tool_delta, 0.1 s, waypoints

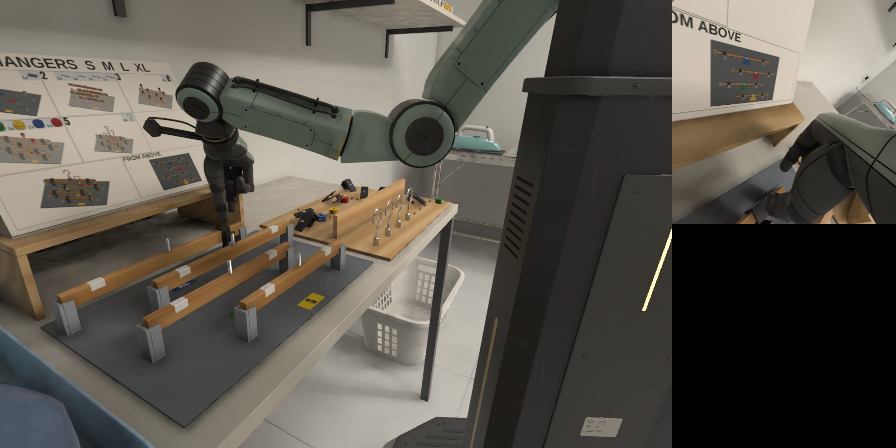R -222 247 734, 0 100 -1, 2 1 100, 20, tips 19 28 150, 20 83 150, 8 52 89, -13 48 80. Base. Camera 346, 1 36 93, 100 -2 0

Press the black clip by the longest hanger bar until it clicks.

R489514488499499499499t500500500i500500500m500500500r500500500 B500500499
